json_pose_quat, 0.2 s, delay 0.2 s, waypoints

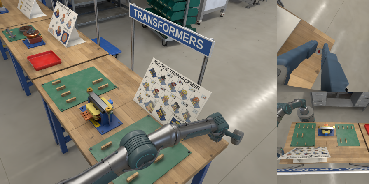R 903 -93 46, 52 10 -85, 30 -95 7, 18. Base. Camera 114 -413 929, 48 61 -63, 81 -59 4
{"arm": {"position": [0.903, -0.093, 0.046], "rotation": [0.009, -0.948, -0.154, -0.277], "gripper": 0.018}, "base": [0.000, 0.000, 0.000]}

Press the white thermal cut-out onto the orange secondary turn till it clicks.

{"arm": {"position": [0.841, -0.022, 0.092], "rotation": [0.048, -0.916, -0.292, -0.270], "gripper": 0.000}, "base": [0.000, -0.001, 0.000]}
